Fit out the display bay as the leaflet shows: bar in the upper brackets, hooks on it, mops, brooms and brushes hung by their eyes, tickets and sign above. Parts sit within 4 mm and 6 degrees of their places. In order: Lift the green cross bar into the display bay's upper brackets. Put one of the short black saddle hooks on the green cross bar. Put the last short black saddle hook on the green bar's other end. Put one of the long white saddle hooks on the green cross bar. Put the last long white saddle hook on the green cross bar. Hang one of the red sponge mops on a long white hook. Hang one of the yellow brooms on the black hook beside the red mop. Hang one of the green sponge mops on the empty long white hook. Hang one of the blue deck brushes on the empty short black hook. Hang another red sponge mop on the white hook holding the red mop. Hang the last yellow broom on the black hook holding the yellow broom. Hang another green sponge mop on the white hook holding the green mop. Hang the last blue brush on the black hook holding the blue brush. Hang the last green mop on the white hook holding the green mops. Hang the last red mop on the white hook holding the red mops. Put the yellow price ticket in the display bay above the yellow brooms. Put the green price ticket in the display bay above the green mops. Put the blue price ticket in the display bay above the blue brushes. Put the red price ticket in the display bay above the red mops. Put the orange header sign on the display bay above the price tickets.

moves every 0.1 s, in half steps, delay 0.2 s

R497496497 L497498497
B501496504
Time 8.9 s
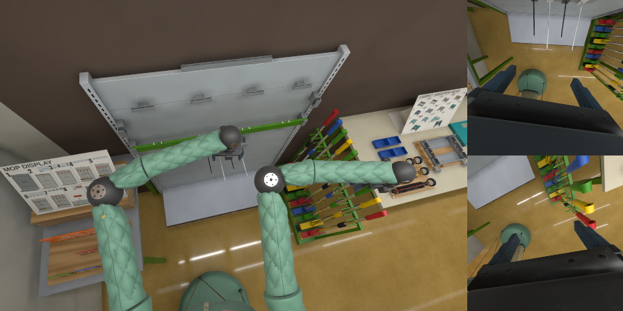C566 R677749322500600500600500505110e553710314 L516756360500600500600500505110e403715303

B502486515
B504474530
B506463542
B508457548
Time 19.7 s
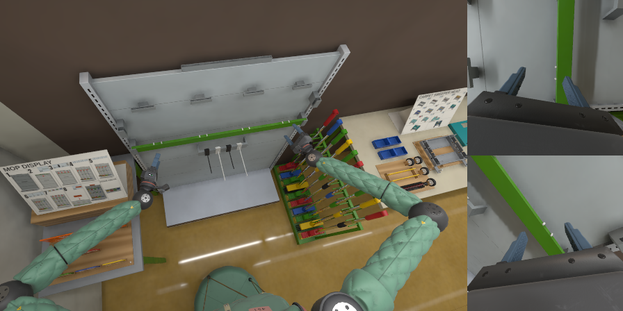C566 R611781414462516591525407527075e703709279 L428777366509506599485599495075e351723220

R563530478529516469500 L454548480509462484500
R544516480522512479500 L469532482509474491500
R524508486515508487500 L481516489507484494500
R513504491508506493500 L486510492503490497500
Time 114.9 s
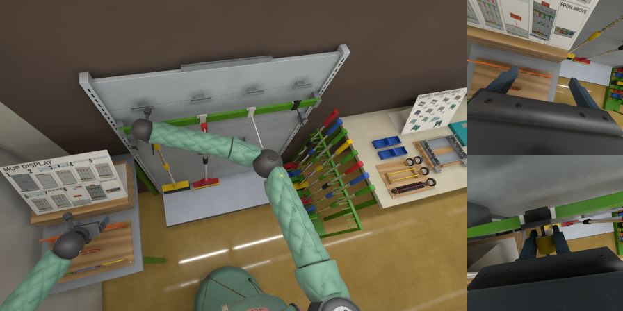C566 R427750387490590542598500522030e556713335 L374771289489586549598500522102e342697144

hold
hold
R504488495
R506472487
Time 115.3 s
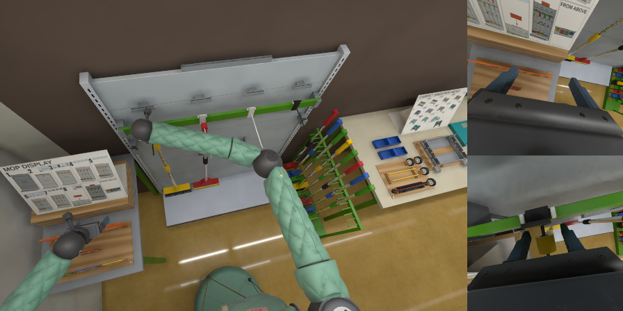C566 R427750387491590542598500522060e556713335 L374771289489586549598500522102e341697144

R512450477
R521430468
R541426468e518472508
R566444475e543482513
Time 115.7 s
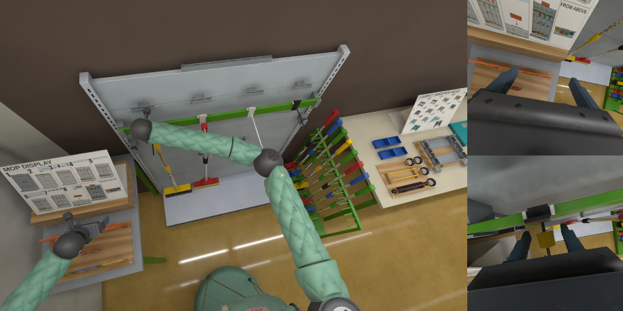C566 R429743384491590542598500522060e559710336 L374771289489586549598500522102e342697144

R595470488e572500515
R614488494e590510514
R625498499e598516511
R627500500e607516506
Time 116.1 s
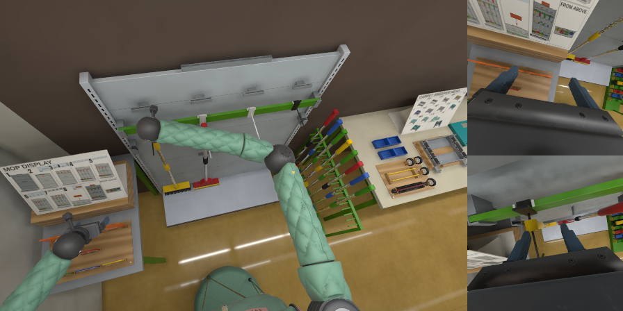C566 R443734379490590543598500522060e576708339 L374770289489586549598500522102e341697145

R630500499e608512503
R626500497
R631500497
R632500498
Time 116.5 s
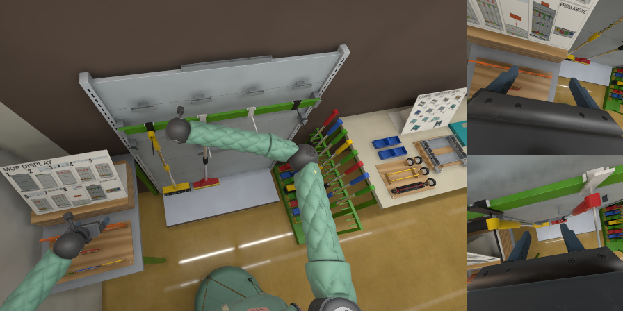C566 R469734379490590543597500522060e601710339 L374771289489586549598500522102e342697144

R632500500e607508482
R630500499e609504477
R632498500e607504471
R628500498e602504467
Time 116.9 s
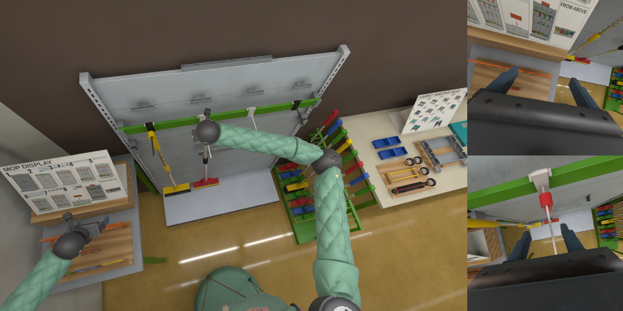C566 R496734378490590542597500522060e627712334 L374770289489586549598500522102e342697144

R625500499e602502463
R628500498e603500456
R630500499e604500450
R630498499e603494446
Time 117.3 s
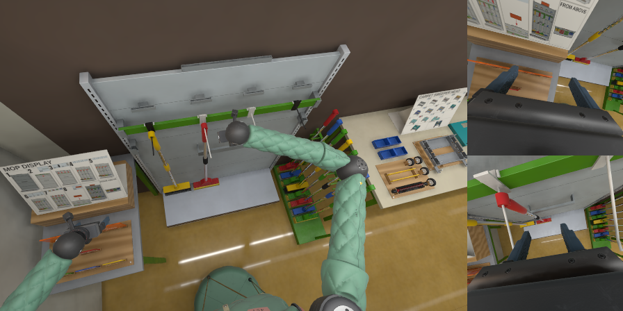C566 R522734378490590542597500522060e651711325 L374771289489586549598500522102e342697144

R626498497
R630498499
R625498499
R630498499
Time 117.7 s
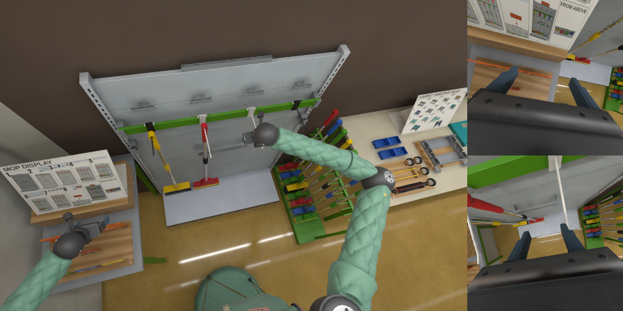C566 R545734377491590542598500522060e668710315 L374771289489586549598500522102e342697144

R630498499e585486424
R628498498e582480421
R626500497e573480421
R628500498e570482417
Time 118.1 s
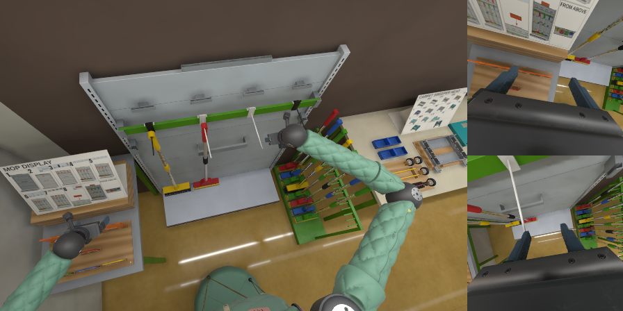C566 R575734377490590542597500522060e693707294 L374770289489586549598500522102e342697144

R625498499e563482419
R627498500e556480420
R626500497
R624500497
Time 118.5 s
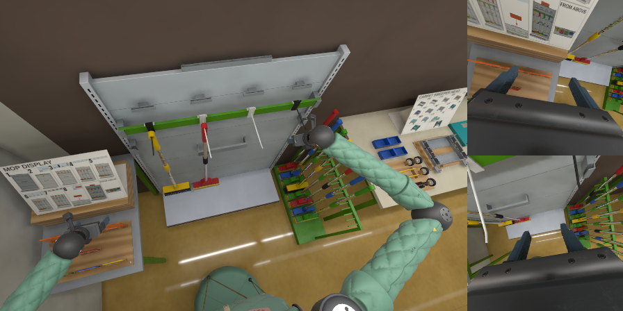C566 R601735376490590542597500522060e707702274 L374770289489586549598500522102e341697144

R627504491
R622508487
R621514480
R622520473
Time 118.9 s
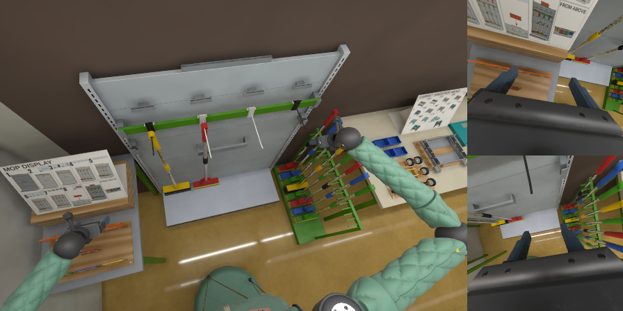C566 R624735375490590542597500522060e715697259 L374770289489586549598500522102e341697145

R620526468
R615532464e523476420
R607536458
R607540452
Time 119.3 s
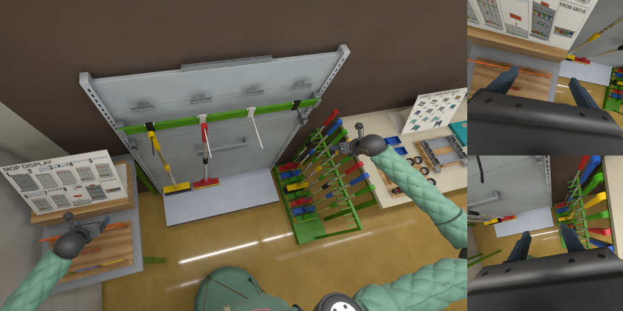C566 R653741369490590542598500522060e723689235 L374770289489586549598500522102e341697145

R603546446
R597550440
R591554438498500499500e505476436
R592558436e503480440
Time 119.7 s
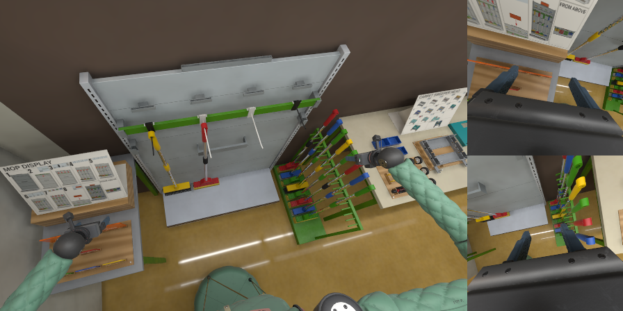C566 R674750359490590542597500522060e725682217 L374770289489586549598500522102e341697145

R588556436e500484445
R589556435
R589556435
R585554437
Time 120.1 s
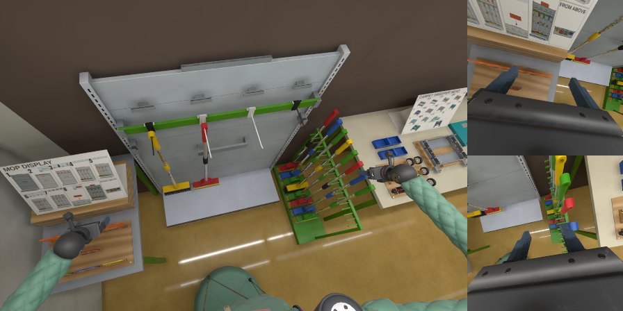C566 R693763345490591541597500522060e725677203 L374770289489586549598500522102e341697145

R572546447
R556536457
R534520474
R518510484
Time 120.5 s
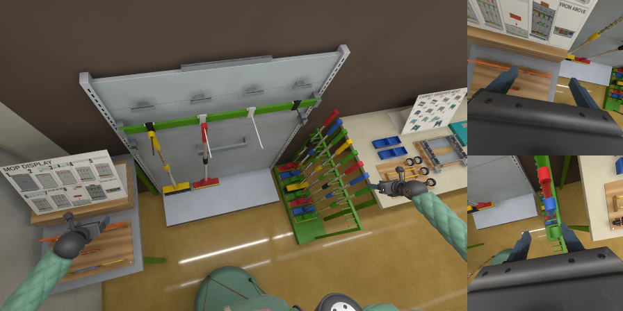C566 R709773334490591541598500522060e725674196 L374770289489586549598500522102e341697145

R508502493
hold
hold
hold
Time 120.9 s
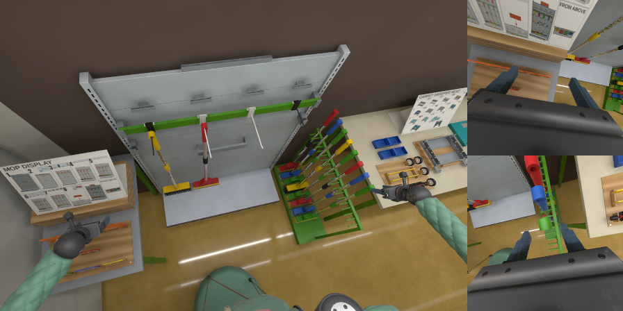C566 R714777331491591541597500522060e724674194 L374770290489586549598500522102e341697146

hold
R498496495
R496496494
R495496496
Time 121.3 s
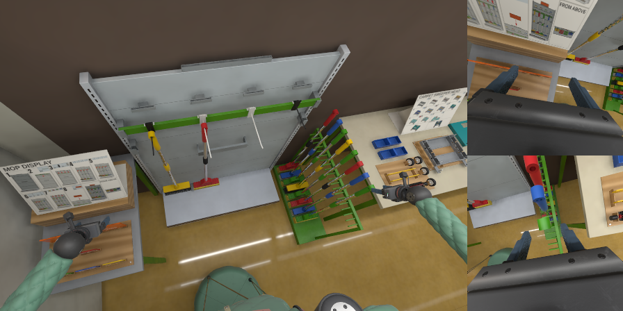C566 R714777331491591541598500522060e724674193 L374770290489586549598500522102e341697145

hold
R497496497
hold
hold
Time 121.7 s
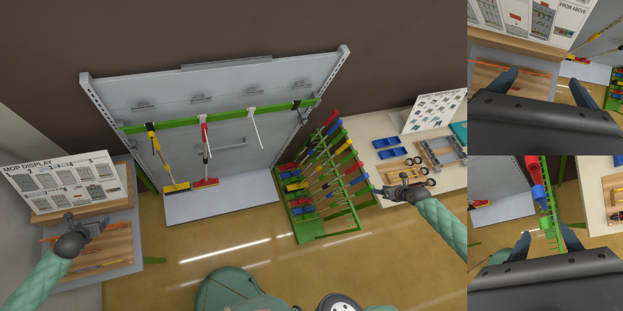C566 R713777330491591541598500522060e724674193 L374770290489586549598500522102e341697145

hold
hold
hold
R498508504e502512514
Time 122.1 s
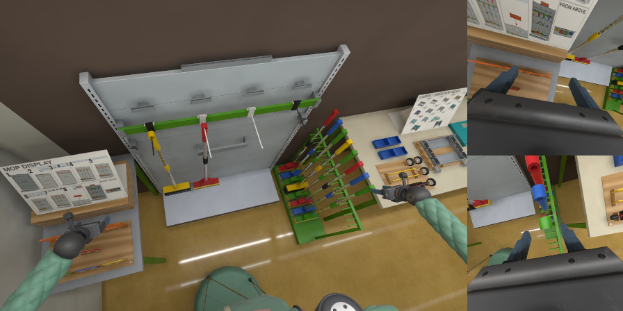C566 R713777330491591541598500522060e724673193 L374770290489586549598500522102e341697145

R497524512e504518526
R494546524e505522548
R491562529e505524557
R492558527
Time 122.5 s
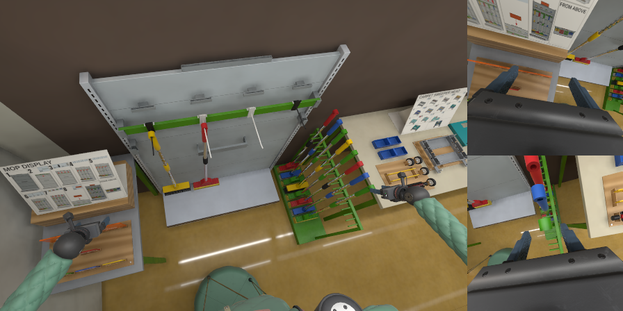C566 R713779332491591541598500522060e725675195 L374770289489586549598500522102e341697145

R495540520
R497522507
R498506499
R497498497
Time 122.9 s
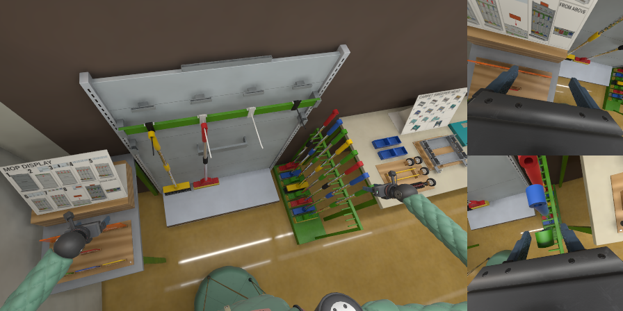C566 R712791338490591541597500522060e726679205 L375770290489586549598500522102e341697146

hold
R498498499500500500460
R498498499500500500460
R498496499500500500460
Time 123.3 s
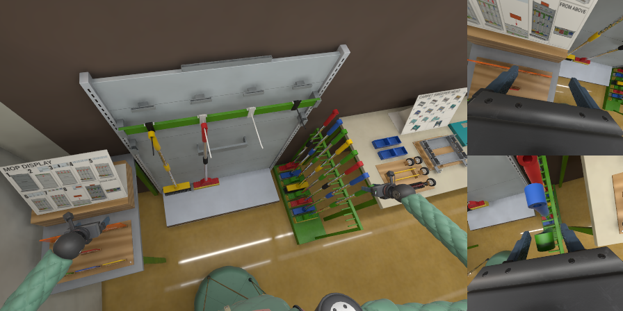C566 R712792338491591541598500522060e726680206 L374770289489586549598500522102e341697145

R499496497
hold
hold
R499494497500500500460
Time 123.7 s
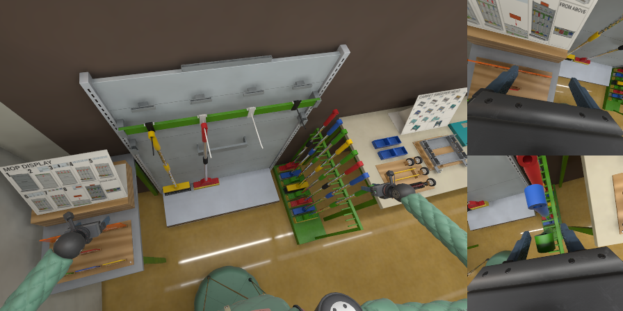C566 R712793338491591541598500522060e726680206 L374770290489586549598500522102e341697145

R499496497500500500466
hold
hold
hold
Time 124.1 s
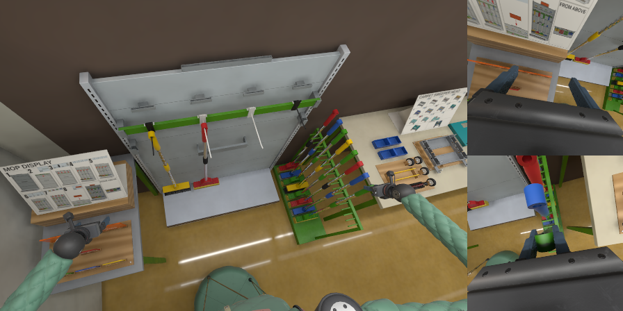C566 R712793338491591541598500522030e726680206 L374770290489586549598500522102e341697145

hold
hold
R499486497500500500506
R499472497
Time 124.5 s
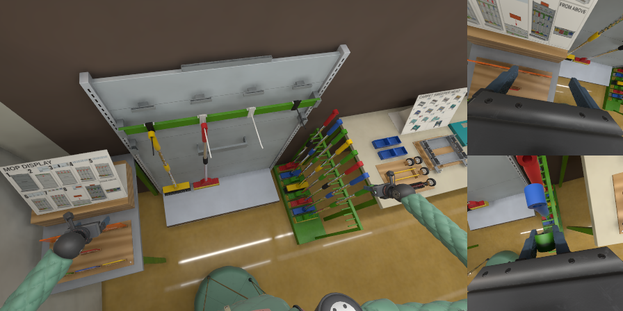C566 R712793338491591541598500522030e726680206 L374770290489586549598500522102e341697145

R493454497
R485442495
R468442488
R446452483e499496482
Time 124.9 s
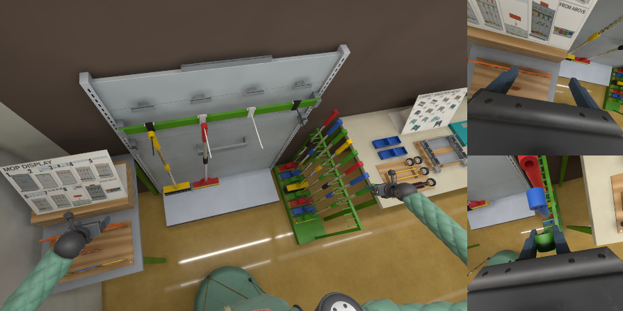C566 R711789338490591541598500522030e725679205 L375770290488586549598500522102e341697145

R424460479
R409462479
R402450480
R402436484e499498497
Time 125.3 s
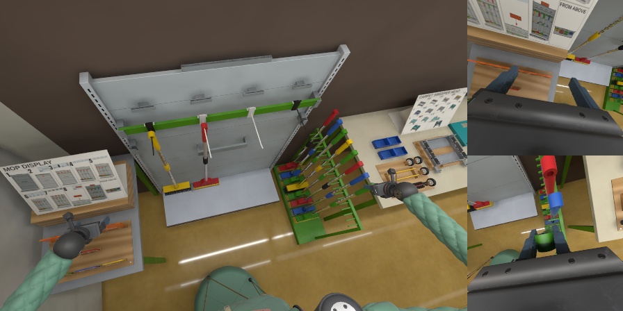C566 R701779336491591541598500522030e725676200 L374770289489586549598500522102e341697145

R401428491e500506504
R403428496e501506513
R403436507e502514534
R401446519
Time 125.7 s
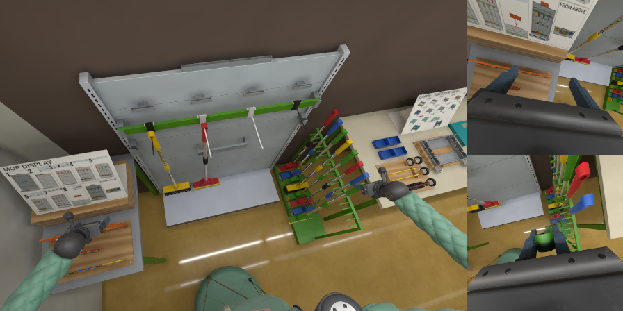C566 R678766333491591541598500522030e725675199 L374770290489586549598500522102e341697145

R397454535
R399466544
R396470550
R398472551
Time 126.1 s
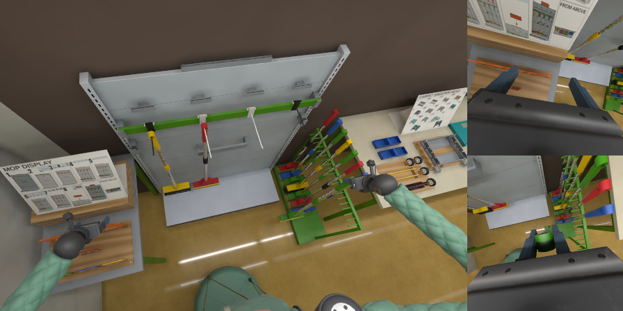C566 R661757338491591541598500522030e725678208 L374770289489586549598500522102e341697145

R398474546
R395476543
R391478537
R389478533
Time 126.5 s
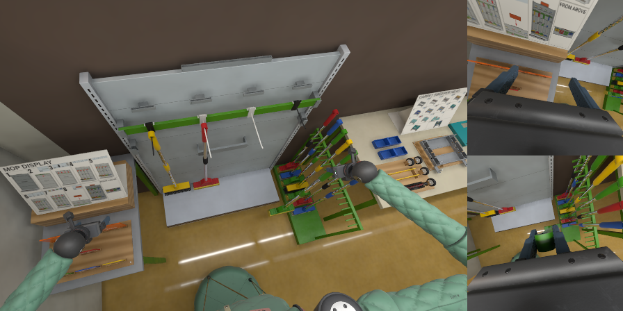C566 R637752350491591541598500522030e723689235 L374770290489586549598500522102e341697145

R390482525
R389484518
R387488508
R386490499e441536607
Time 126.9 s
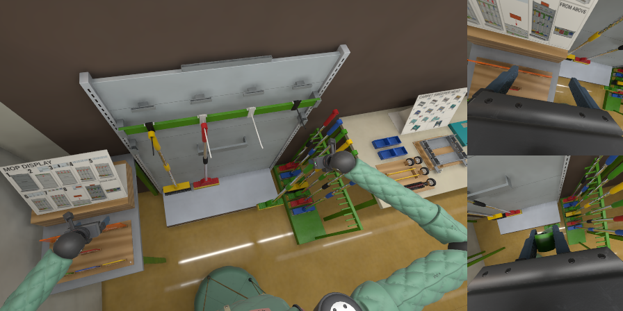C566 R614749358491591541598500522030e715699258 L374770290489586549598500522102e341697145

R385492492e438534604
R387492489e433530601
R389494489
R396494493
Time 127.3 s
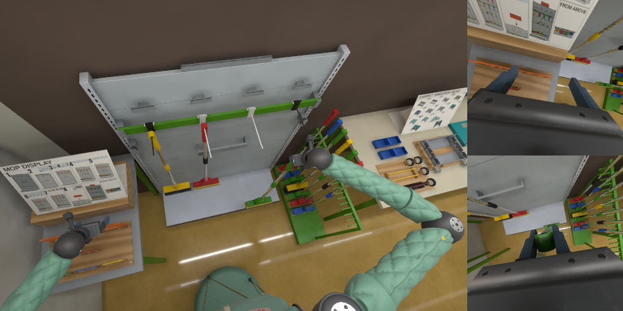C566 R590748359491591541598500522030e704706279 L374770290489586549598500522102e341697145

R404496505
R414496516
R433496522
R450496519
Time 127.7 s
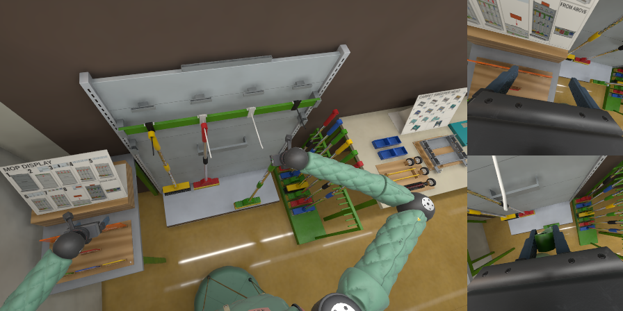C566 R570748359491591541598500522030e693710293 L374771289489586549598500522102e341697144

R469494510
R486494502
R496494500
R499496497
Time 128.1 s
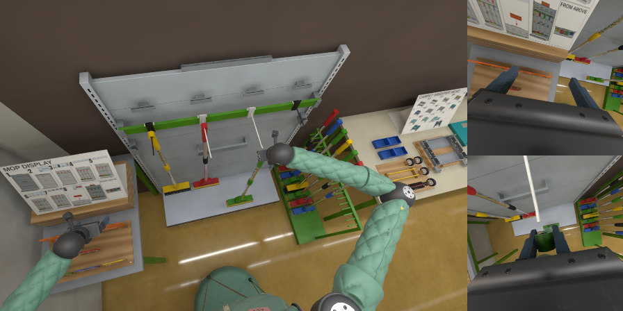C566 R558748364491591541598500522030e683714303 L374771290489586549598500522102e342697144

hold
hold
hold
hold
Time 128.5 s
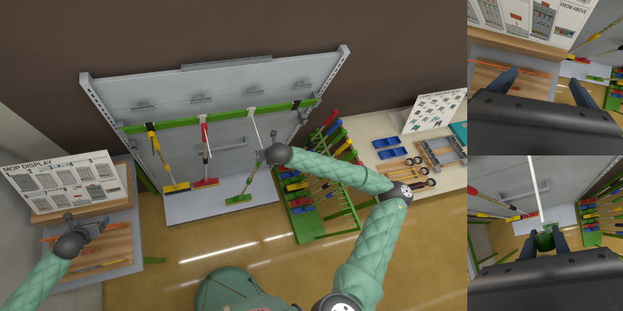C566 R557748363491591541598500522030e682714304 L374770289489586549598500522102e342697144

hold
hold
R505496498
R507496499
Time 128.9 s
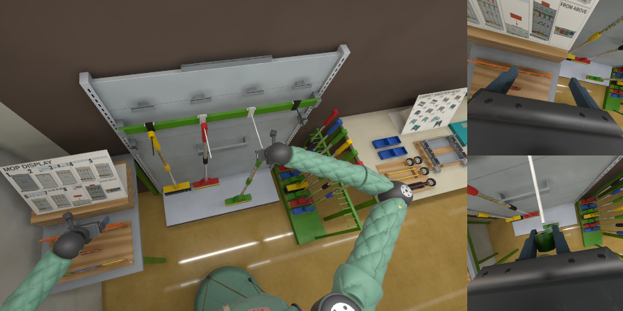C566 R557748364491591541598500522030e682714303 L374771289489586549598500522102e342697144

R507496499
hold
hold
hold
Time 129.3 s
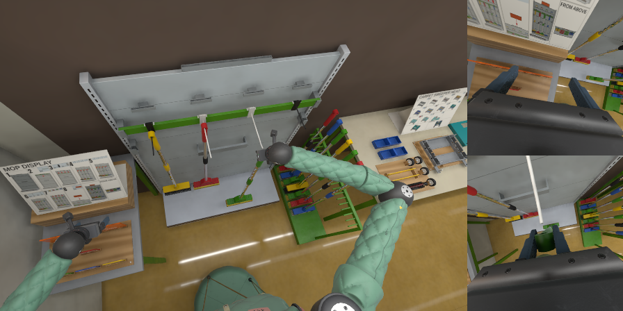C566 R558748364491591541598500522030e682714303 L374771289489586549598500522102e342697144

hold
R501496507e491494509
R499496517502500501500e489500510
R497494527e483504514
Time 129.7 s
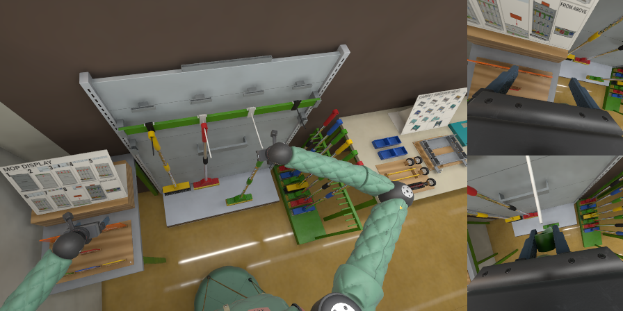C566 R558748364491591541598500522030e682714303 L374771289489586549598500522102e342697144

R497496531e480508515
R494496537e476504520
R494498539
R491498549
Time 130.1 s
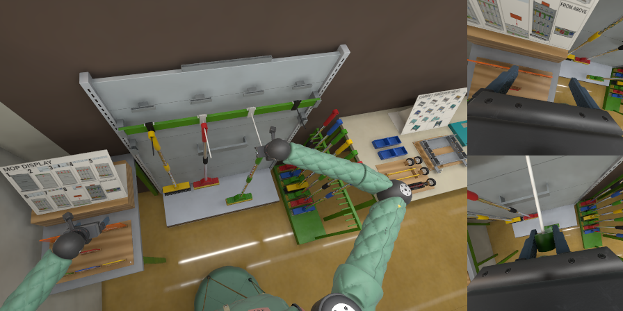C566 R557748370491591542597500522030e680714305 L374771289489586549598500522102e341697144

R487498558
R485498572
R482496584
R480494589e446504537
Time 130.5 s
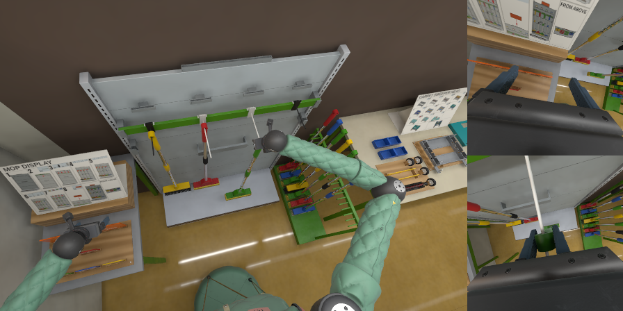C566 R554749380491591541598500522030e676714309 L374770289489586549598500522102e342697144

R480494588e441500539
R482492584e445502535
R485494577e446502533
R487494558
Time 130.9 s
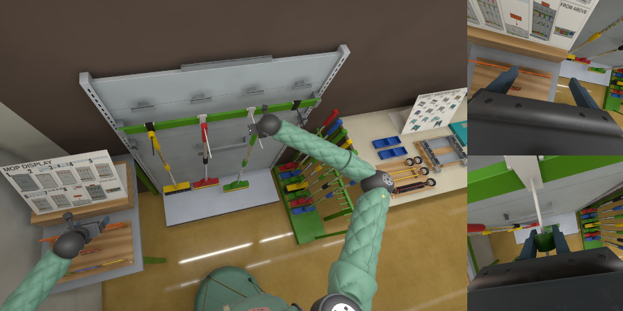C566 R550749399491591541597500522030e666715316 L374771290489586549598500522102e342697144

R493496534
R500498515
R503500503
hold
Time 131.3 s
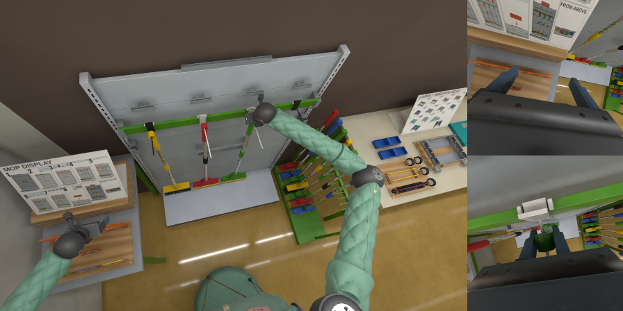C566 R547749412491590542598500522030e658715321 L374771290489586549598500522102e342697144

hold
hold
hold
R503500499502500501530
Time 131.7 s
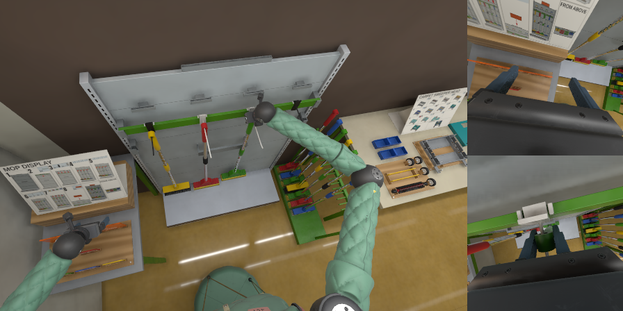C566 R547750412491590542598500522030e658715321 L374770289489586549598500522102e342697144

hold
hold
hold
hold
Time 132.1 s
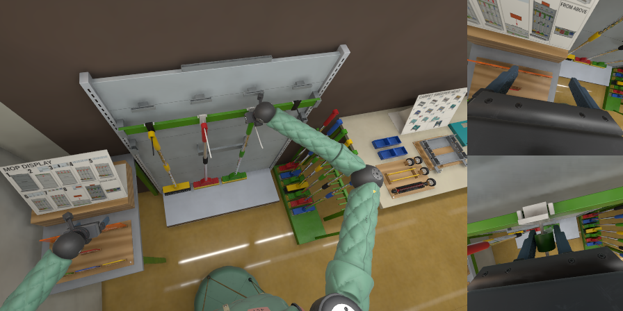C566 R547750412491590542598500522056e658715321 L374771289489586549598500522102e342697144

hold
R504488495
R506474487
R511452476
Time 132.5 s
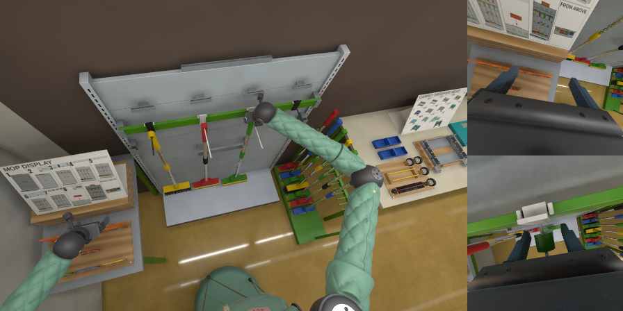C566 R547750412491590542598500522060e658715320 L374771289489586549598500522102e342697144

R520432465
R540428461
R562444460e540474479
R584470465e558482464
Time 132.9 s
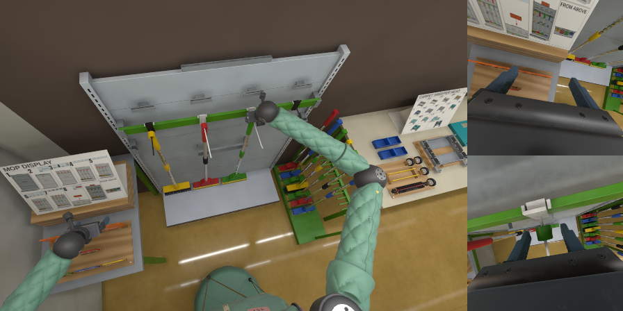C566 R549740407490590543598500522060e663711318 L374771290489586549598500522102e342697144

R602486469e570488452
R612496469
R615498468
R613498468
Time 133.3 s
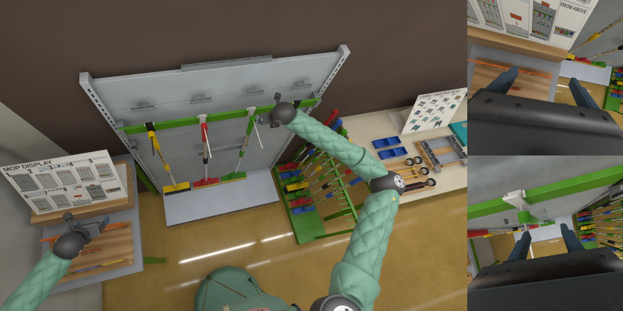C566 R564734401491590543598500522060e675708310 L374770289489586549598500522102e342697144

R609500468
R610500470
R610498470
R612500469e560476426
